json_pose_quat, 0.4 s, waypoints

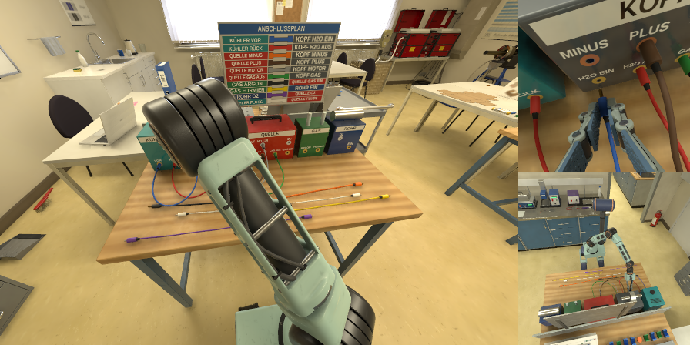R 644 305 58, 58 0 -82, 0 -100 0, 14. Base. Head -9 41. Camera 3 122 547, 74 -11 -66, -15 -99 0
{"arm": {"position": [0.644, 0.305, 0.058], "rotation": [0.001, 0.953, 0.001, 0.303], "gripper": 0.014}, "base": [0.000, 0.000, 0.000], "head": [-0.151, 0.720]}

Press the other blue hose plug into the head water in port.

{"arm": {"position": [0.663, 0.304, 0.058], "rotation": [0.000, 0.953, 0.000, 0.304], "gripper": 0.000}, "head": [-0.148, 0.720]}
